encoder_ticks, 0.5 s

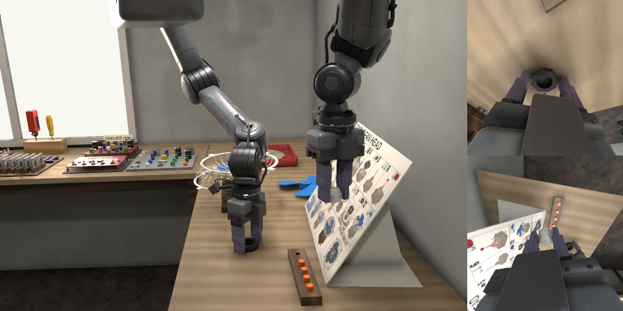R joints 77 76 -123 125 -52 -27 -139, 250 -360 207, 0 0 -100, -100 2 0, 30. L joints 18 -8 -87 61 -42 -63 68, 162 -136 15, 0 0 -100, -84 -54 0, 64. Torso joints 595. Base. Camera -157 -940 473, 33 91 -26, 94 -35 -4
2922,2917,649,3471,1460,1741,469,30,2257,1963,1062,2738,1568,1331,2819,64,595,0,0,2048

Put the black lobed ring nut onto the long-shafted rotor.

2922,2917,649,3471,1460,1741,469,0,2258,1963,1061,2738,1567,1332,2819,36,595,0,0,2048
